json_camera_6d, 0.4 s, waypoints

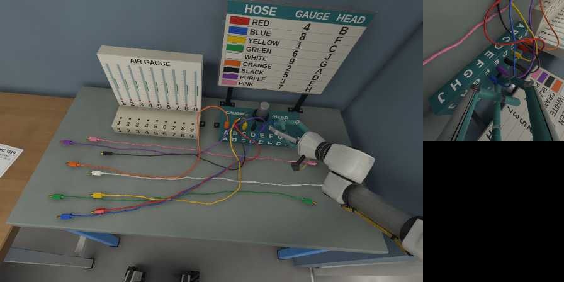R 232 -40 782, -43 -33 84, -21 -87 -45, 47, tips 0 53 154, 7 16 201, -8 17 201. Base. Camera 692, 6 -53 -84
{"arm": {"position": [0.232, -0.040, 0.782], "rotation": [-0.877, 0.375, -0.302, -0.214, -0.866, -0.452], "gripper": 0.047, "thumb": [0.000, 0.053, 0.154], "index": [0.007, 0.016, 0.201], "middle": [-0.008, 0.017, 0.201]}, "base": [0.000, 0.000, 0.000]}

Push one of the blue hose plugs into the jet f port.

{"arm": {"position": [0.236, -0.027, 0.793], "rotation": [-0.879, 0.369, -0.303, -0.219, -0.875, -0.432], "gripper": 0.033, "thumb": [0.000, 0.054, 0.154], "index": [-0.005, 0.004, 0.197], "middle": [0.003, 0.003, 0.197]}, "base": [0.000, 0.000, 0.000]}
